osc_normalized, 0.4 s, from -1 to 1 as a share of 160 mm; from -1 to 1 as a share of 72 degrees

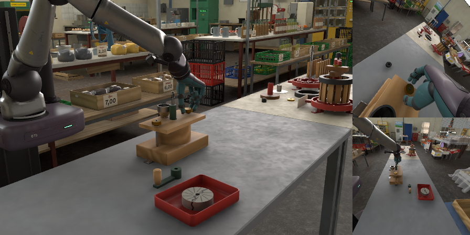R 424 384 130, 0 0 -100, -4 100 0, 39, tips 15 20 124, 23 73 125, 6 73 125, -10 40 66, -21 39 59. Base. Camera 1155 -554 446, -62 74 -28, 77 64 -1

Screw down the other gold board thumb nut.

[-0.006, -0.004, 0.001, -0.002, -0.005, 0.694, 0.19, 0.000, 0.000, 0.000, 0.000, 0.000, 0.000, 0.000, 0.000, 0.000, 0.000, 0.000, 0.000, 0.000, 0.000, 0.000, 0.000, 0.000, 0.000]
